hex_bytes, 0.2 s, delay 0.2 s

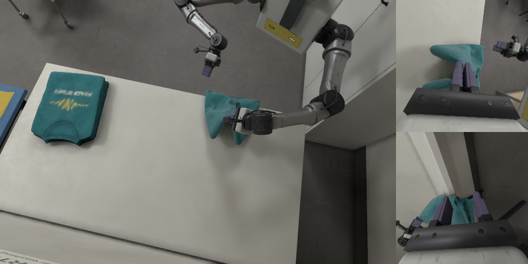R 83 1128 732, -35 53 -77, 20 85 49, 45. L 167 949 398, -53 75 40, 23 -32 92, 5. Base. Camera 1138, 3 94 34, 100 -3 0

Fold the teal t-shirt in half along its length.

8008008008008008008687A27768687D07FE7DCEDF800800800
